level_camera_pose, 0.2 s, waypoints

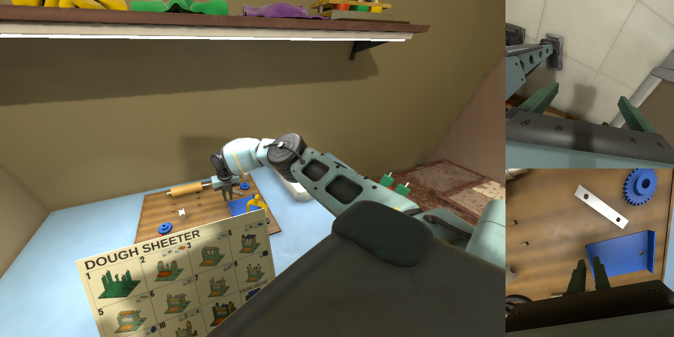R -113 558 541, 1 100 0, 94 -1 34, 15. L -256 1026 -286, 1 100 0, -83 0 -55, 110. Base. Camera 1444, 0 59 81, 100 0 0
R472640385501600500594499534015 L436757179501600500417500445110 B500500500

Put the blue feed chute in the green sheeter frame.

R472641385500600500594500534015
